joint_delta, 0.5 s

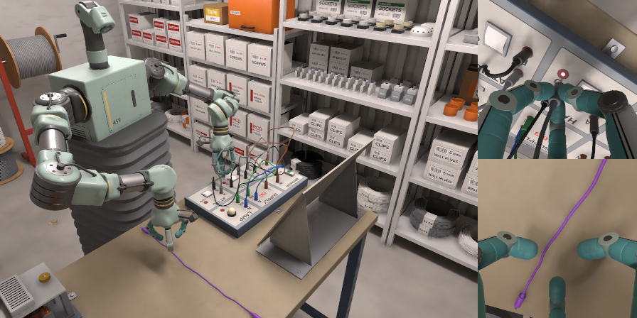R joints 85 43 -111 117 -129 83 -19, 414 -198 50, 0 0 -100, -30 -95 0, 43, tips 0 -30 133, 26 15 132, -26 15 132. L joints 45 48 -55 132 -156 116 168, 390 181 92, 15 -19 -97, -70 68 -24, 7, tips 0 10 146, 10 -6 146, -11 -6 146. Torso joints 448. Base. Camera 1012 -833 841, -41 76 -50, 88 47 -1

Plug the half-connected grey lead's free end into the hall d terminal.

R500500500501500500500501t500500500i500500500m499501500 L493499498496495493499502t500483490i476511483m525511483 B500500500
